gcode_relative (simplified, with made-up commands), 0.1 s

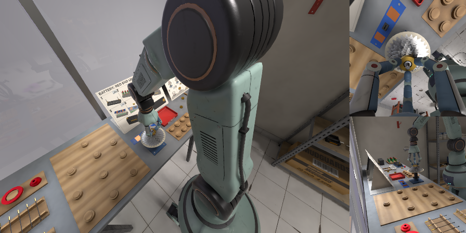R 350 -61 156, -1 0 -100, -100 -9 1, 31, tips 0 -24 146, 21 12 147, -20 12 146. Base. Camera 21 149 673, 42 -52 -74, -77 -63 0

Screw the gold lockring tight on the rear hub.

G91 G1 X-0.1 Y-0.1 Z1.3 A0.2 B0.1 C4.3 S40.6
